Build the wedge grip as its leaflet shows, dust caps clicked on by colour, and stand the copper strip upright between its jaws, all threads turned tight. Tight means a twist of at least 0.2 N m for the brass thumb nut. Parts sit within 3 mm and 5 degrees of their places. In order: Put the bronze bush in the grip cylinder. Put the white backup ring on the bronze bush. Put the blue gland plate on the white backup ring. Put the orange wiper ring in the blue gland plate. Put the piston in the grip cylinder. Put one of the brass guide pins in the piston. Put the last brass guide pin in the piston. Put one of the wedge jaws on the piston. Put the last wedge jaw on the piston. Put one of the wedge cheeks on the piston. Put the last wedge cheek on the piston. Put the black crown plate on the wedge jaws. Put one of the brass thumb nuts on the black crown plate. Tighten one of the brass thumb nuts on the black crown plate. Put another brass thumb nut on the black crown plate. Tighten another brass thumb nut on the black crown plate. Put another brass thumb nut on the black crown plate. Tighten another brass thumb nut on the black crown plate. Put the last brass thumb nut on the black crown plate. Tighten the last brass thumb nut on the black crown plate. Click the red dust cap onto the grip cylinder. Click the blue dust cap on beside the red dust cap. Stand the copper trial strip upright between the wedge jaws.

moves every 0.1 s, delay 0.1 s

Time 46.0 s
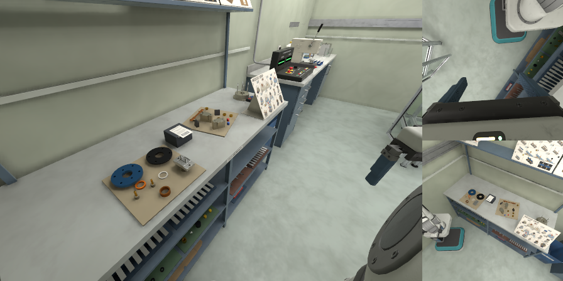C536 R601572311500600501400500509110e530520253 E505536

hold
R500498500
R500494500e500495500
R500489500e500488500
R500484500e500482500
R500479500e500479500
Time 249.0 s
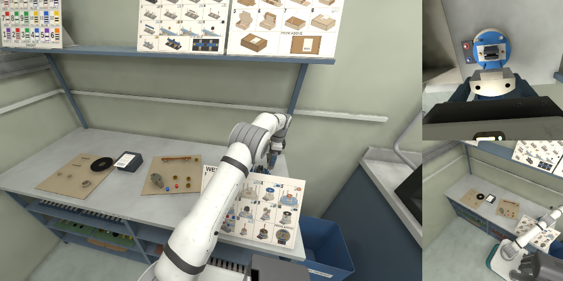C536 R578649415500600500522500598084e524568343 E423536

R499502499
R499503498
R500500499
R500499499
R499500499
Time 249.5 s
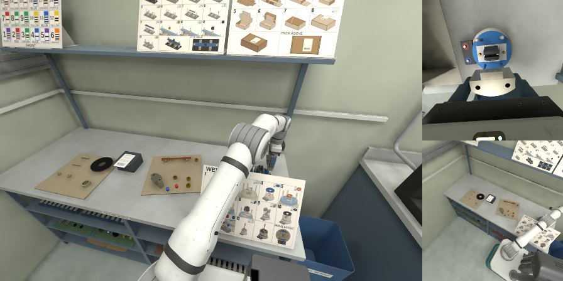C536 R578651415500600500522500598084e524568343 E423536

hold
hold
hold
R500499500
R500503500
R499504499
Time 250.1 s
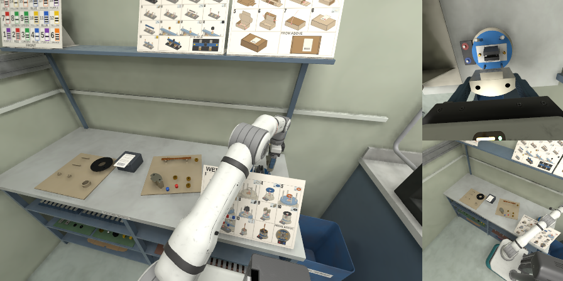C536 R578653415500600500522500598084e525569344 E423536

R499503499
R499502499
R499501499
R499500499
hold
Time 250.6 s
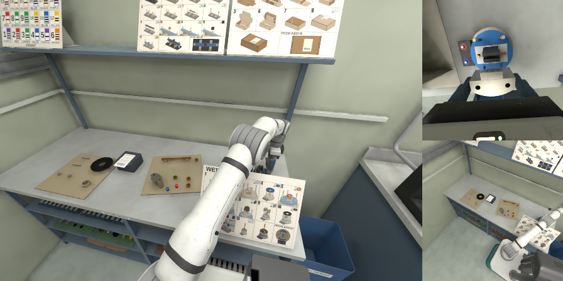C536 R578656415501600500522500598084e525570344 E423536

hold
R500497500
R500495500
R500494500
hold
R500495499
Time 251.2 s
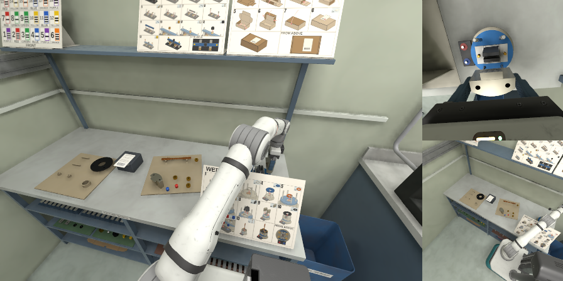C536 R578656415500600499522501598084e525570344 E423536

R500496499
R500498499
R499499500
hold
hold
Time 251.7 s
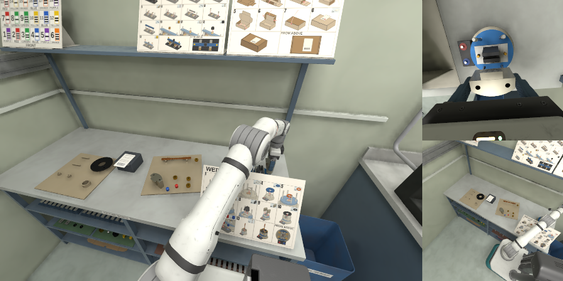C536 R578657415500600500522500598084e525570344 E423536

hold
hold
R500501499
R500508499
R500516499
R500518499
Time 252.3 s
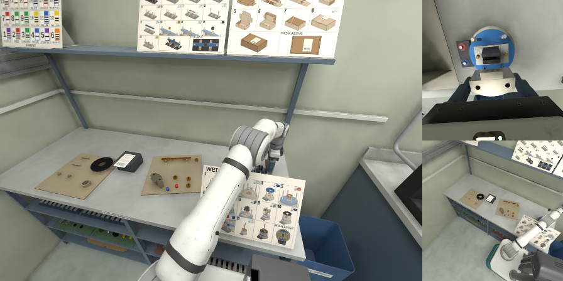C536 R578661415500600500522500598084e526571345 E423536

R500519499
R500516499
R500511499
R500505499
R500499499
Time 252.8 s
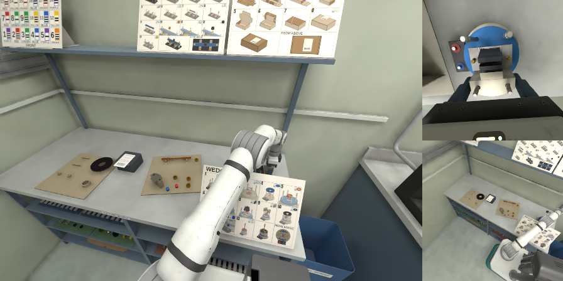C536 R578671415500600500522500598084e527576347 E423536

R500498499
hold
hold
R500501499500500500514
hold
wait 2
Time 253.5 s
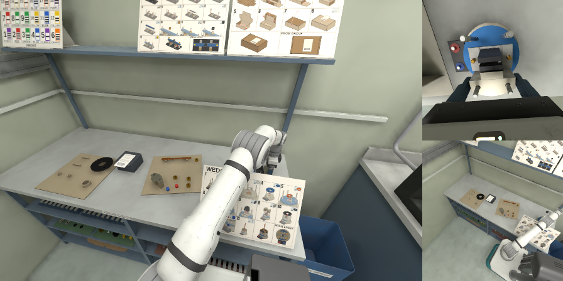C536 R579671415501600500522499598097e527576347 E423536

hold
hold
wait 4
R500501500
hold
hold
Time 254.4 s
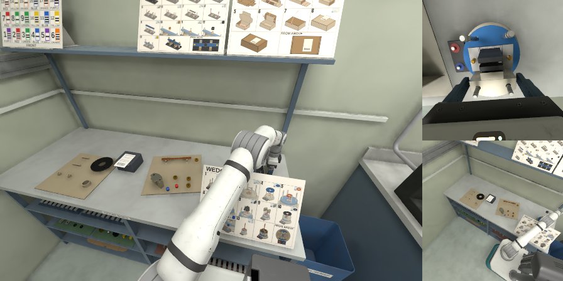C536 R579672415500600500522500598098e527576347 E423536

hold
R500491500
R500481501
R500464501
R496454500500499500504
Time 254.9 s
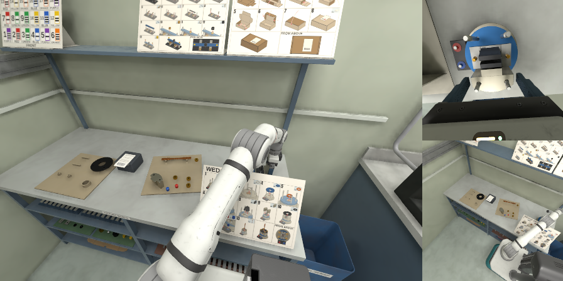C536 R579666416500600500522500598098e527575346 E423536

R479456502500496500500
R459470504499492501500
R444488506499488500500
R437500506500487500500
R435506506500486500500
